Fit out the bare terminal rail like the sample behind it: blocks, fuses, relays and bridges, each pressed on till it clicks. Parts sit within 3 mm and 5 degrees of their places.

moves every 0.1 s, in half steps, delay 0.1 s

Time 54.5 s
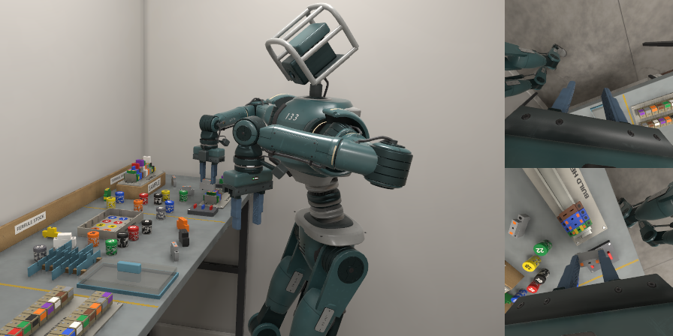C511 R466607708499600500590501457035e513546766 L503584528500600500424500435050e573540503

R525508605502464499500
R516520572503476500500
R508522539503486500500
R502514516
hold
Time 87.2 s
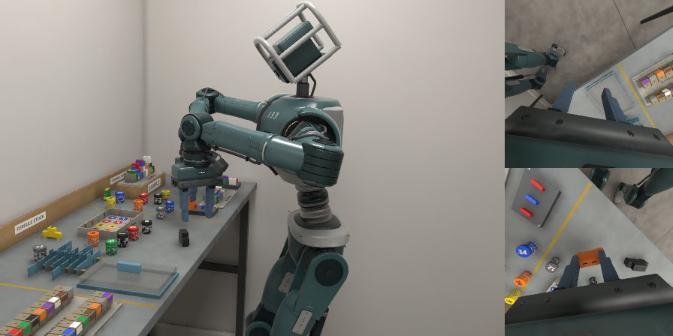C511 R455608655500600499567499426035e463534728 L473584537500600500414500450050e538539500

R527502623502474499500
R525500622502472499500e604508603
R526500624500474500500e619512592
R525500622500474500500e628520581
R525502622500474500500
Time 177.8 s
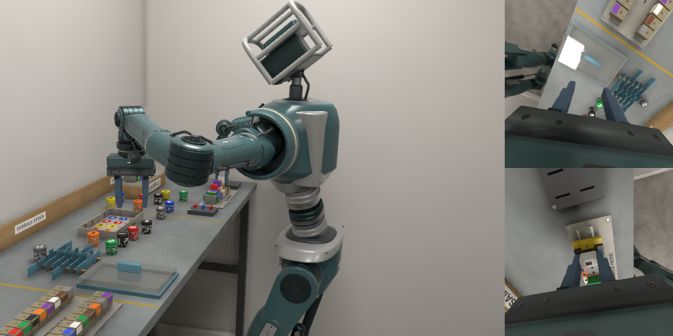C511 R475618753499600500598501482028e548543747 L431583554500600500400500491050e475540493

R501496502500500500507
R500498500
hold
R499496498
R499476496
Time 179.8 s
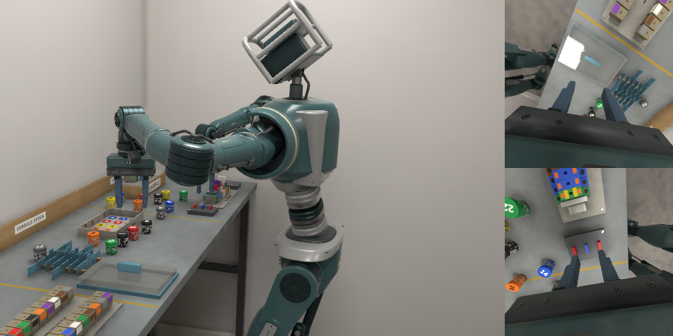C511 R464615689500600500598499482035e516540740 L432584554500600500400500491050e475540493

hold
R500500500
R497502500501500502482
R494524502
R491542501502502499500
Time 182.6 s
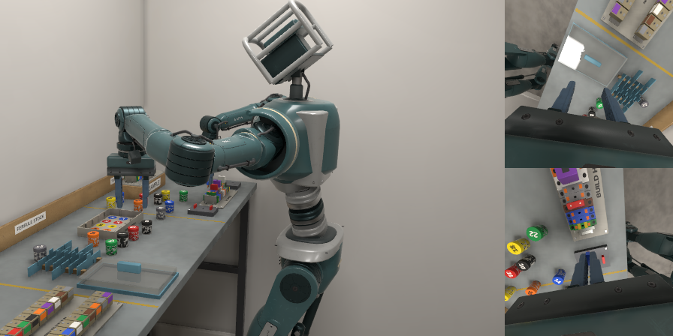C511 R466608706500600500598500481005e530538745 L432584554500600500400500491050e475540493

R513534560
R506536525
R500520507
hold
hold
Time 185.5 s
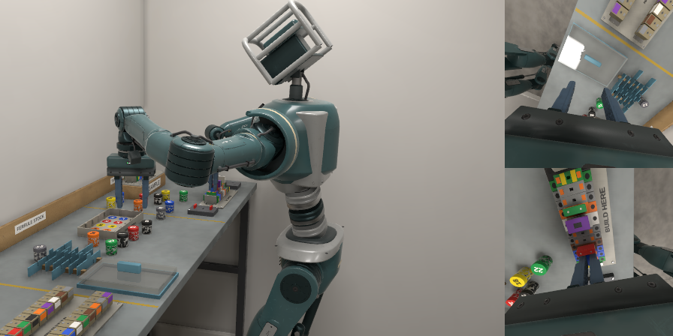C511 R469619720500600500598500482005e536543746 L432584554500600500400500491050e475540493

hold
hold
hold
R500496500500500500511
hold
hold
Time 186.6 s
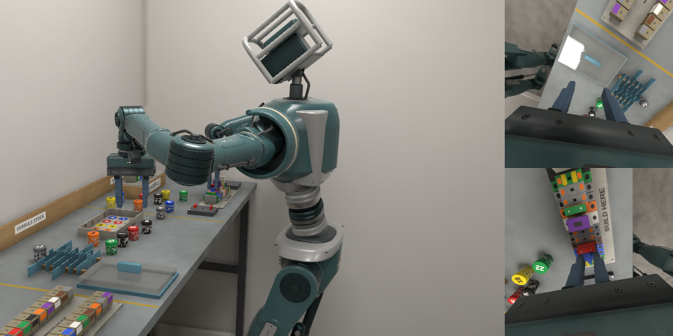C511 R469616719500600500598500482016e536541746 L432584554500600500400500491050e475540493

R459482407
R449496386
R452504390e400496463
R465516415498502501500e423500466
R479526449
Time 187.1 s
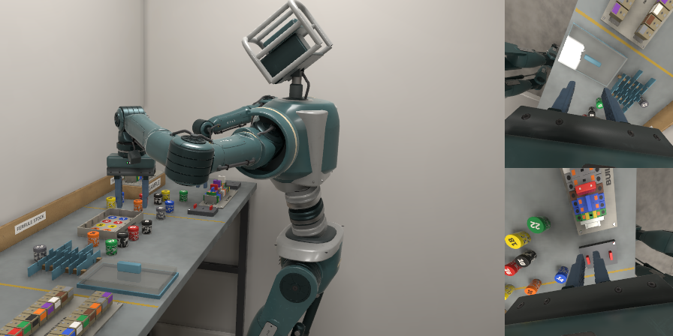C511 R459611697500600500598500482016e518540741 L431584554500600500400500491050e475540493

R491522480
hold
R500500500500500500500
hold
R501502502
R498522504
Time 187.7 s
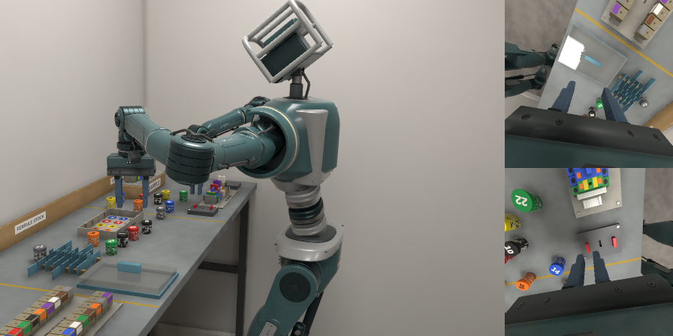C511 R456615690500600500598500482016e512541738 L432584554500600500400500491050e475539493

R498542504502500499500
R498546501
R500536500
R500530500
R500528500
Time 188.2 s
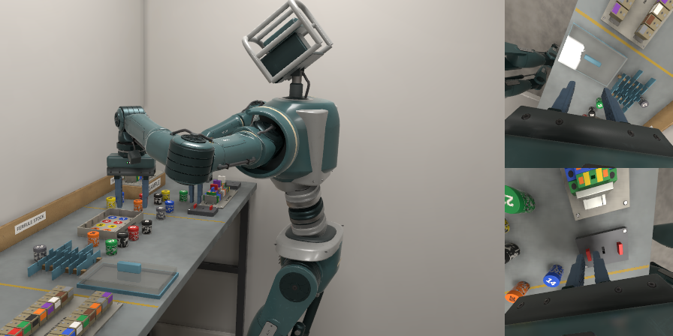C511 R456624691500600500598500482016e510544737 L431584554500600500400500491050e475539493

R500518500
hold
hold
R500500500500500500483
hold
hold
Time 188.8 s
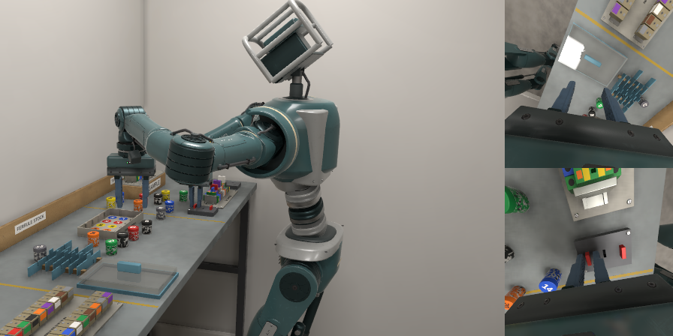C511 R456627691500600500598500482016e510546736 L432584554500600500400500491050e475539493

hold
R500494500
R500472500
R501444502
R505418511
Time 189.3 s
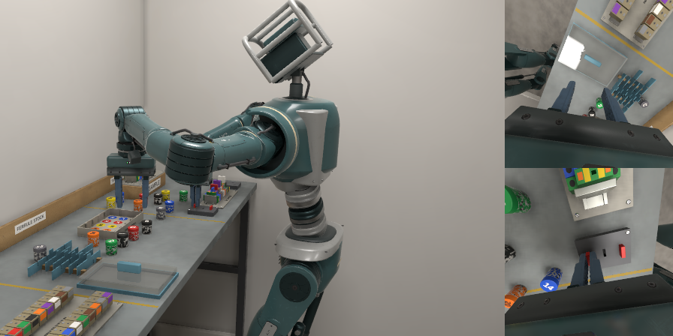C511 R456625691500600500598500482005e510545737 L431584554500600500400500491050e475539493

R510404528
R523426560e561462528
R536458592497500500500
R543488609
R543498614
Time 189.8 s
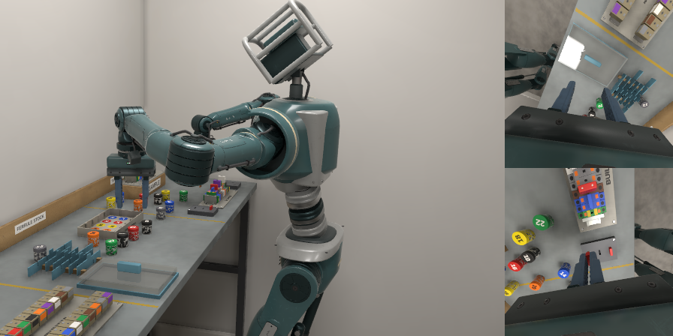C511 R460607702500600500598500482005e522537742 L432584553500600500400500491050e475540493

R541510611
R538520603
R526534572
R514542537
R504528509
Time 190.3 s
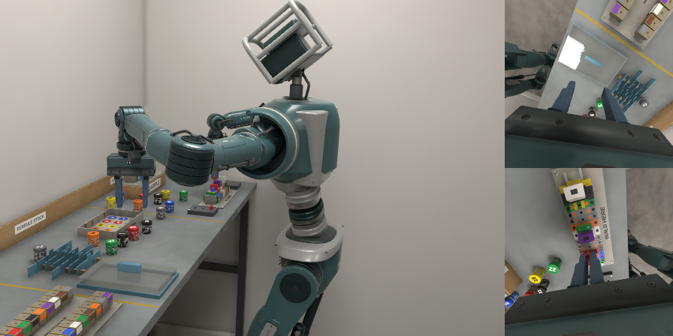C511 R470611729500600499598499482005e542541747 L432583554500600500400500491050e475540493

R501512502
hold
hold
R499504498
R500510497501498502500
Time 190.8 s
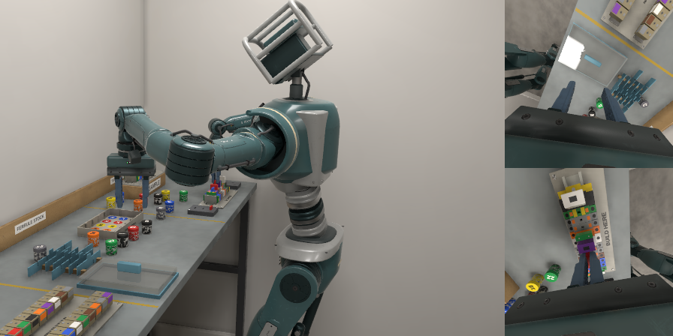C511 R471614730500600500598499482005e542542747 L432584554500600500400500491050e475540493

R502512499
R502510499500500500500
R500512500
R500514500e495496496
R500510500
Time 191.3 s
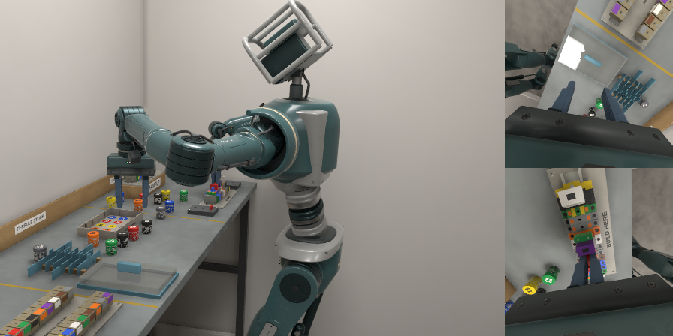C511 R471617730500600500598500482005e542543747 L432584554500600500400500491050e475540493

hold
hold
hold
R500512500
R500522500
R500524500
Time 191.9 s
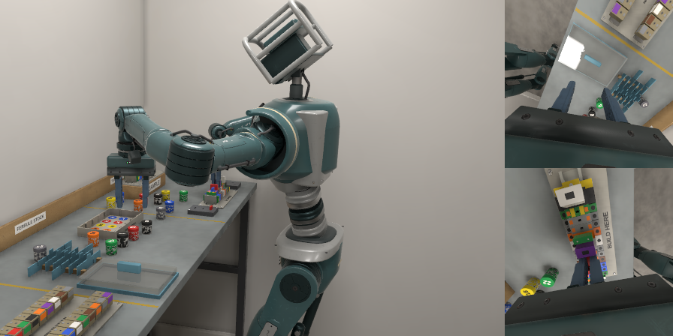C511 R471619730500600500598500482005e541542747 L432583553500600500400500491050e475540493

R500528500
R500530500
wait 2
R500518500
R500506500
R500502500
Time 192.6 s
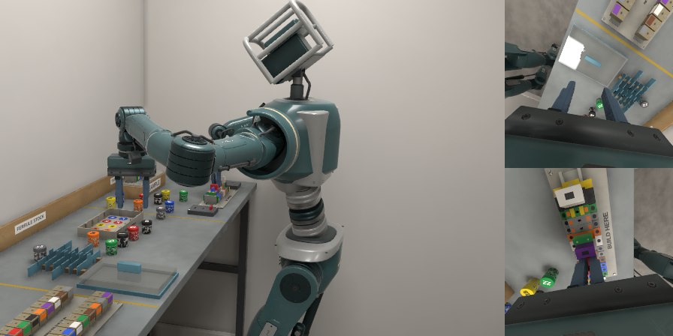C511 R471619730500600500598500482005e541542747 L432584553500600500400500491050e475540493

R499498498
R497496500
hold
hold
R500496500498500501511
hold
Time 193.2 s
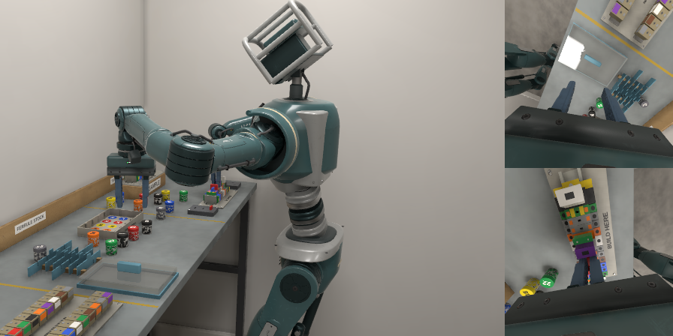C511 R471619730500600500598500482005e541542747 L432583554500600500400500491050e475540493

hold
R500502500
R500498500
R501476494
R501452484
R501456446
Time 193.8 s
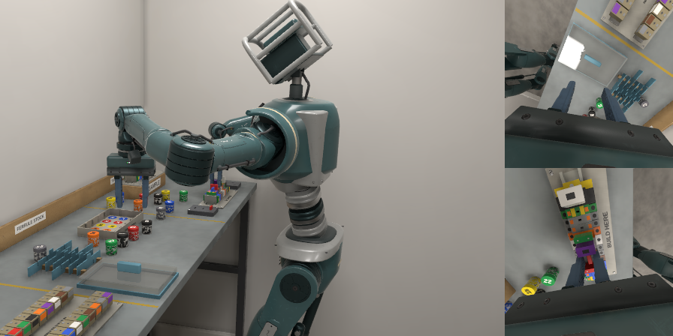C511 R471615729500600499598500482016e542541747 L431584554500600500400500491050e475540493

R499474405
R499490381e454488493
R501498377
R501502377
R502508384500500500500
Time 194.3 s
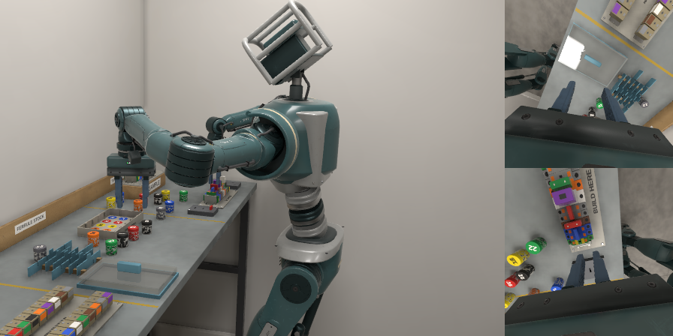C511 R471610703499600500598500482016e530539745 L432584554500600500400500491050e475540493

R499522415
R499534454
R500526483
hold
R500502500
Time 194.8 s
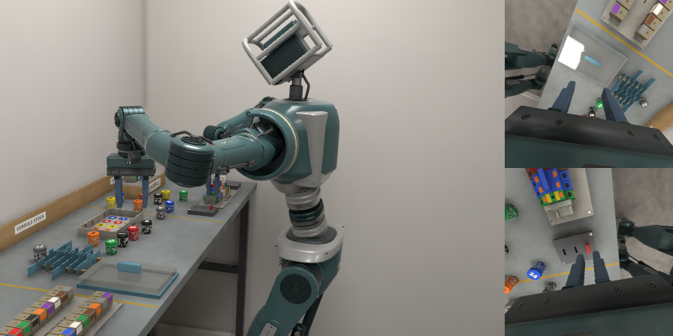C511 R471615688499600500598501482016e520541742 L431584554500600500400500491050e475540493

hold
R500504500
R497522500
R496542501500502497500
R497544500
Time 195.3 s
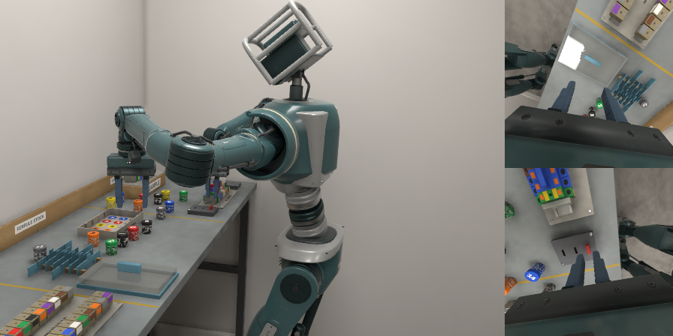C511 R470618688500600499598500482016e520542742 L432584554500600500400500491050e475540493

R497536500
R500530500
R501528502e492504496
R500518500e496502498
hold
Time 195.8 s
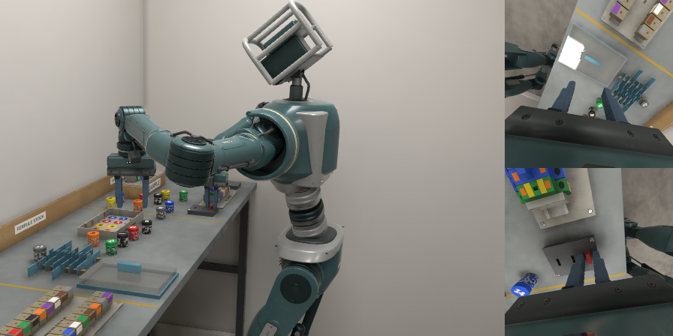C511 R470627688501600500598499481016e517546740 L432584554500600500400500491050e475540493

hold
hold
R500498500500500500483
hold
hold
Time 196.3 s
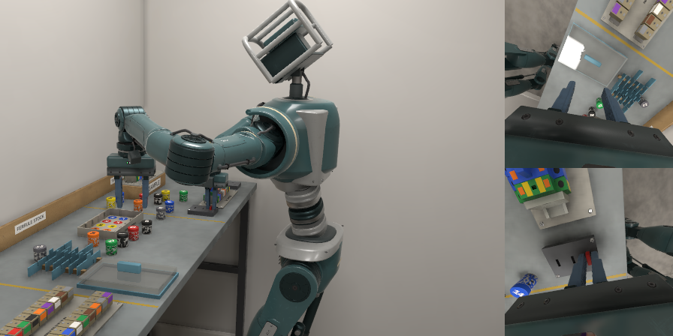C511 R470627688501600500598499481007e517546740 L432584554500600500400500491050e475539493

hold
R500496500
R498472501
R500444503
R502416513
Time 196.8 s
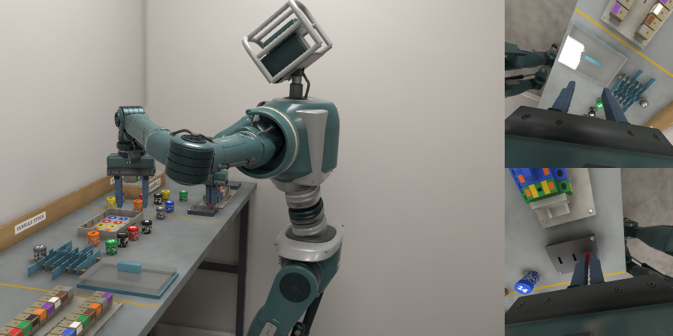C511 R470623688500600500598500481006e518545741 L431584554500600500400500491050e475539493

R503404532
R504426568500498500500
R505460601
R506488620
R506498627e570500512
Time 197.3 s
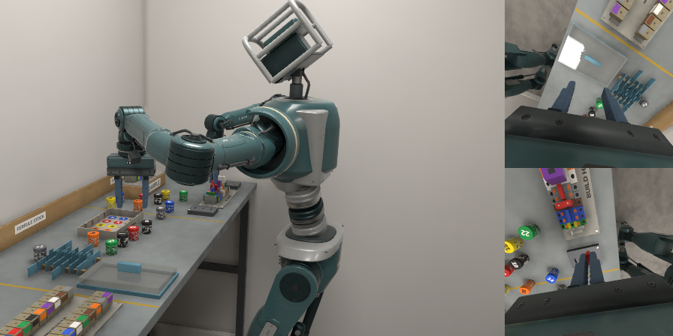C511 R471606704500600499598500482005e530539745 L432584554500600500400500491050e475539493

R507500625e559500507
R505502626501500502500e549502504
R506510623
R506522613
R504536578
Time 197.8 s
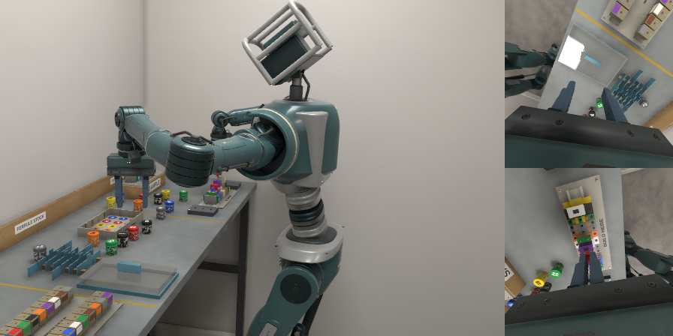C511 R473607736500600499598500482005e545539747 L432584554500600500400500491050e475540493

R502542540
R501530512
R498512501
hold
R500500500
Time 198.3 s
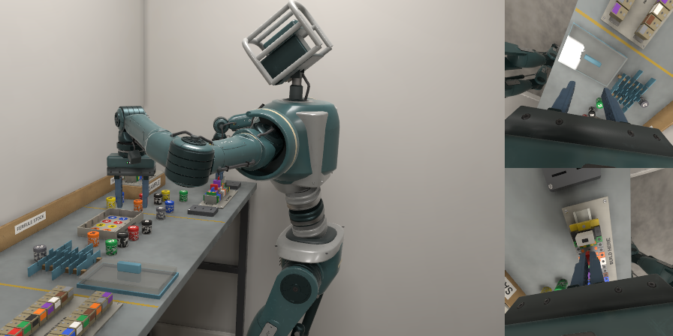C511 R473614744500600500598500482005e546542747 L432584554500600500400500491050e475540493

hold
R502504499
R502508496
R503510498
R502510499
R500514500
R500516500
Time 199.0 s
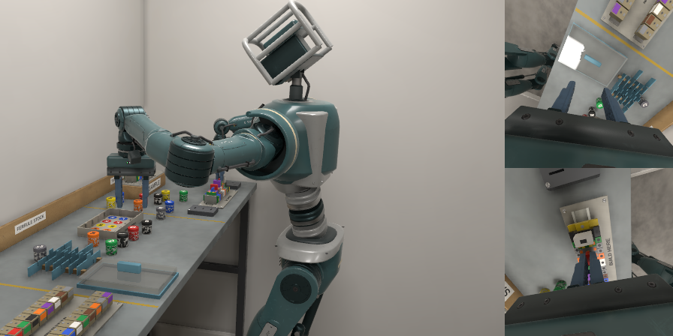C511 R474616744500600500598500482005e546542747 L432584554500600500400500491050e475540493

R500512500
hold
hold
hold
R500510500
R500520500
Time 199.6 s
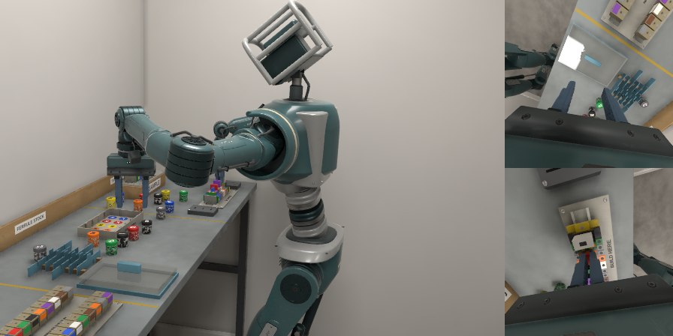C511 R474618744500600500598500482005e546543747 L432584554500600500400500491050e475540493

R500526500
R500530500
R500532500
hold
hold
R500518500
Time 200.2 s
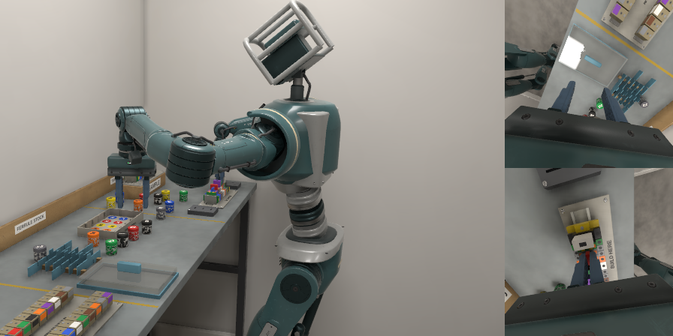C511 R474619744500600501598500482005e545543747 L432584553500600500400500491050e475540493

R500506500
R500500500
R500496500
hold
hold
R497494500500500500530
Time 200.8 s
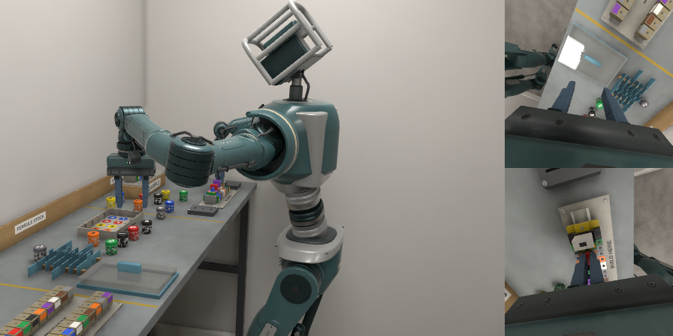C511 R474619744500600500598500482005e546543747 L431584554500600500400500491050e475540493

hold
R500498500
hold
hold
hold
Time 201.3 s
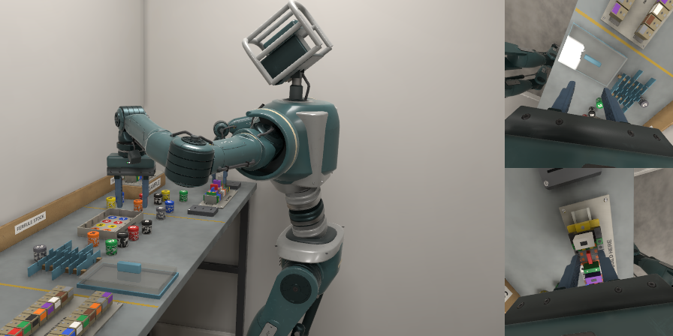C511 R473618744500600500598500482035e546543747 L432584554500600500400500491050e475540493

R502498499
R500480500
R497456500
R491432501
R482416503e492472499
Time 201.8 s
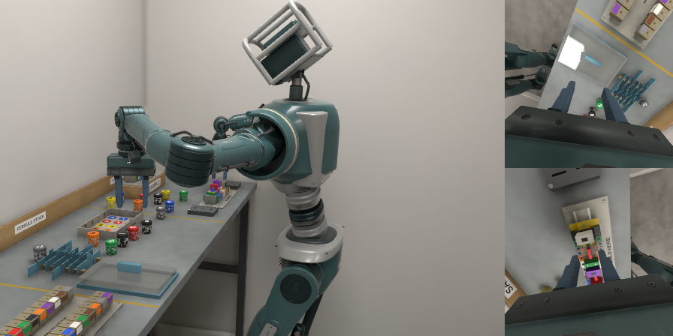C511 R473610744500600500598500482035e547541747 L432584554500600500400500491050e475540493

R473408504
R470412506
R476432504
R482452503
R491476501
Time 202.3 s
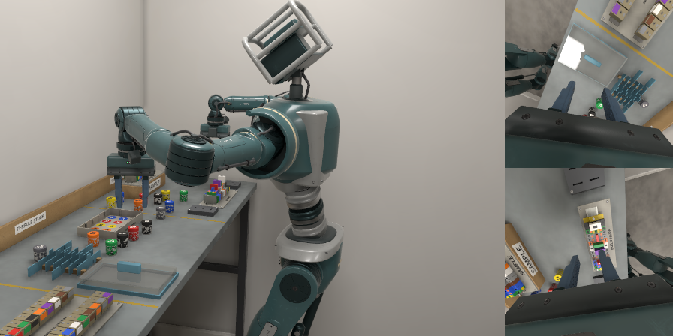C511 R467591745500600500598500482035e543536747 L431584554500600500400500491050e475540493

hold
R500500500
hold
hold
hold
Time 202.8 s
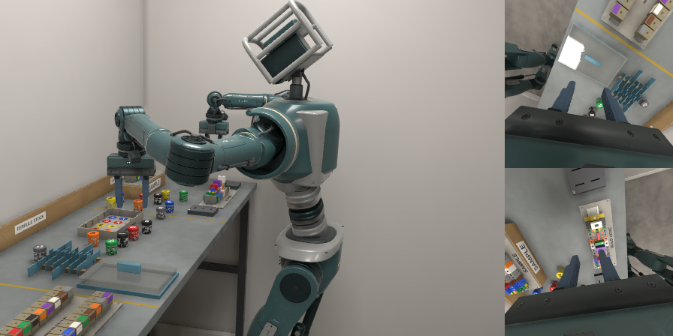C511 R466589745500600500598500482035e541535746 L432584554500600500400500491050e475540493

hold
hold
hold
hold
hold
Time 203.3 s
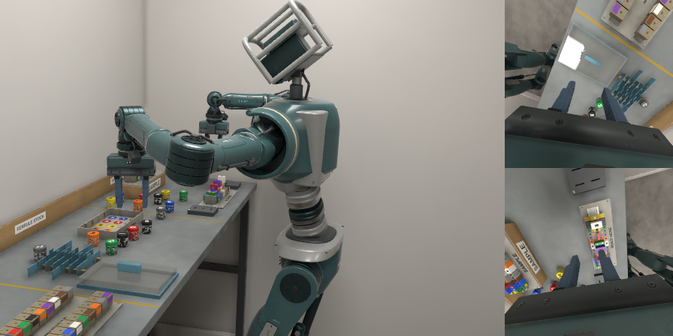C511 R466589745500600500598500482035e541535746 L432584554500600500400500491050e475540493

done
